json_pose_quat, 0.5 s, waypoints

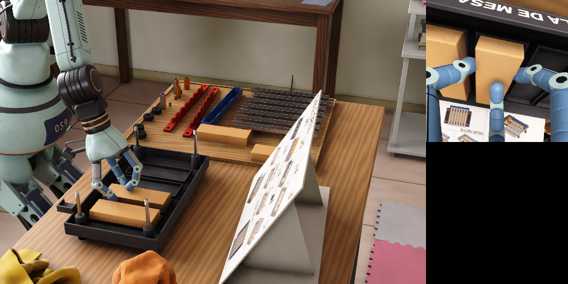R 442 -376 833, 35 -5 -93, 29 96 6, 33, tips 0 -34 146, 17 21 142, -11 6 138. Base. Camera 1011 -1388 1585, -29 82 -48, 94 33 -1
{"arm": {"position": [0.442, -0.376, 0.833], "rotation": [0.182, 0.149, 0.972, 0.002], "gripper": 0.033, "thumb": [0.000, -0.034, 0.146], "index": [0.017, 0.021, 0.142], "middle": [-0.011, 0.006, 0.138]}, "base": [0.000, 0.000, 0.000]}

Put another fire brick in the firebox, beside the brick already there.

{"arm": {"position": [0.442, -0.376, 0.834], "rotation": [0.181, 0.153, 0.972, 0.001], "gripper": 0.054, "thumb": [0.000, -0.042, 0.146], "index": [0.028, 0.023, 0.145], "middle": [-0.026, 0.015, 0.144]}, "base": [-0.001, 0.000, 0.000]}
